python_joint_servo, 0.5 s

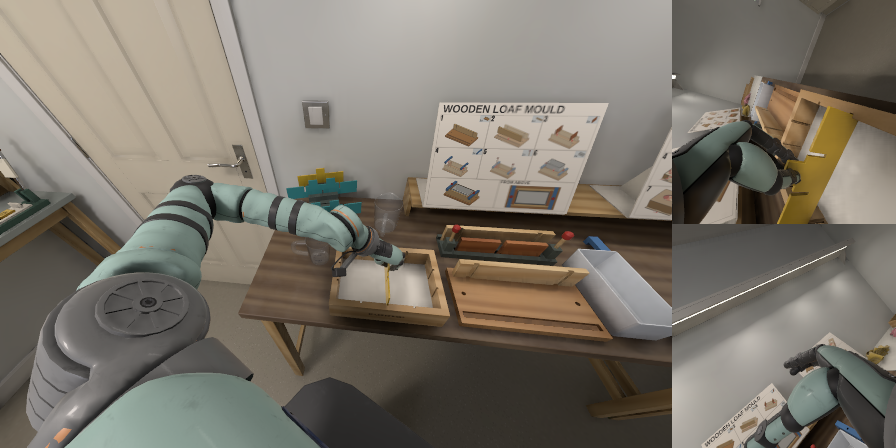R joints -4 65 45 117 -90 44 -125, 412 -410 485, 51 86 1, 85 -50 18, 81, tips 13 -10 103, 18 89 104, 3 90 105. L joints 56 66 -68 124 59 -47 18, 437 126 115, 37 4 -93, -32 94 -9, 0, tips 13 -32 104, 20 -44 106, 2 -42 105. Torso joints 317. Base. Head 33 42. Camera 92 45 590, 59 41 -70, 54 -84 -3
right.servo_j([-0.077, 1.135, 0.789, 2.039, -1.562, 0.765, -2.187])
right.gripper.move(0.081)
right.move_thumb(0.013, -0.010, 0.103)
right.move_index(0.018, 0.089, 0.104)
right.move_middle(0.003, 0.090, 0.105)
left.servo_j([0.982, 1.152, -1.178, 2.172, 1.030, -0.813, 0.322])
left.gripper.move(0.000)
left.move_thumb(0.013, -0.032, 0.104)
left.move_index(0.020, -0.044, 0.106)
left.move_middle(0.002, -0.042, 0.105)
torso.move(0.317)
base.move(0.000, 0.000, 0.000)
head.move(0.576, 0.725)

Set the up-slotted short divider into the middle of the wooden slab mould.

left.servo_j([0.953, 1.133, -1.183, 2.153, 0.992, -0.799, 0.317])
left.move_thumb(0.015, -0.051, 0.096)
left.move_index(0.018, -0.034, 0.102)
left.move_middle(0.005, -0.032, 0.100)
head.move(0.575, 0.725)
